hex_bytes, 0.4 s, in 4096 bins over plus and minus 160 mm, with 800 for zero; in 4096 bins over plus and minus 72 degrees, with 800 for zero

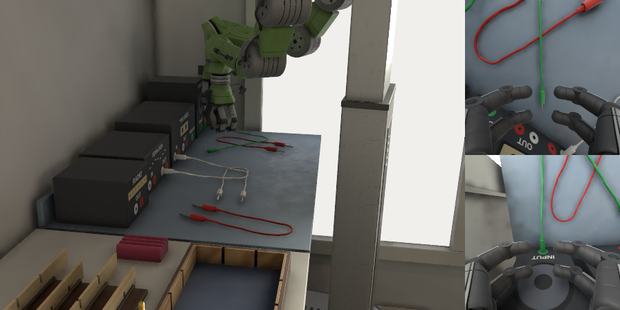R -64 441 1880, -3 100 1, -19 0 -98, 26, tips 19 -21 131, 18 21 130, -18 21 131, -18 -21 131. L -34 481 1699, 0 100 -1, 48 -1 -88, 26, tips 19 21 131, 18 -21 130, -18 -21 130, -18 21 130. Base. Camera 546, 0 31 95, 100 -1 0

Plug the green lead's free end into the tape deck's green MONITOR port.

800800800800800800CA48008008008008008008008008008008008007F97E1ACB8067FC7C8C96800800800800800800800800800800800800800800800
